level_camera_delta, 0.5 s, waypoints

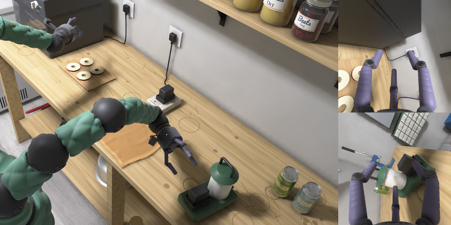R 169 902 729, 52 10 -85, -76 49 -42, 86. L -351 817 1427, 12 20 97, 2 -98 20, 63. Camera 1042, 8 67 74, 99 -12 0

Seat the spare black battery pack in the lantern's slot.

R489484518499499500500 L500500500500500500500
